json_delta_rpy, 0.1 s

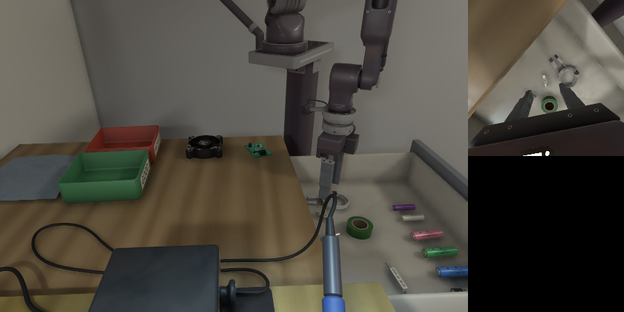R 311 248 730, 1 1 -100, -100 -9 -1, 64. Camera 951 466 1163, -69 -54 -48, -60 80 -3

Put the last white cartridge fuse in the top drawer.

{"arm": {"position": {"x": -1.1, "y": 1.3, "z": 15.9}, "grip": 0.72}}
